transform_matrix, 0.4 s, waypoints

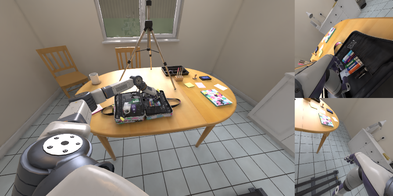R 477 -408 946, 0 0 -100, 100 0 0, 96, tips 15 -12 123, 21 106 124, 4 106 125, -13 107 122, -28 104 102. L 621 373 788, 15 11 -98, -60 80 0, 12, tips 17 -28 107, 17 -64 108, 6 -45 64, -10 -42 58, -22 -41 53. Base. Head 36 39. Camera 120 50 1301, 63 45 -63, 58 -81 0
right matrix: -0.001 1.000 0.000 0.477 1.000 0.001 0.000 -0.408 0.000 0.000 -1.000 0.946; gripper: 0.096; thumb: 0.015 -0.012 0.123; index: 0.021 0.106 0.124; middle: 0.004 0.106 0.125; ring: -0.013 0.107 0.122; little: -0.028 0.104 0.102
left matrix: -0.785 -0.601 0.150 0.621 -0.591 0.799 0.107 0.373 -0.185 -0.005 -0.983 0.788; gripper: 0.012; thumb: 0.017 -0.028 0.107; index: 0.017 -0.064 0.108; middle: 0.006 -0.045 0.064; ring: -0.010 -0.042 0.058; little: -0.022 -0.041 0.053
base: 0.000 0.000 0.000
head: 0.621 0.687

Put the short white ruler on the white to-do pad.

left matrix: -0.773 -0.601 0.204 0.622 -0.583 0.799 0.146 0.373 -0.251 -0.006 -0.968 0.798; gripper: 0.000; thumb: 0.017 -0.030 0.105; index: 0.018 -0.060 0.106; ring: -0.010 -0.041 0.058; little: -0.021 -0.041 0.053
head: 0.619 0.687
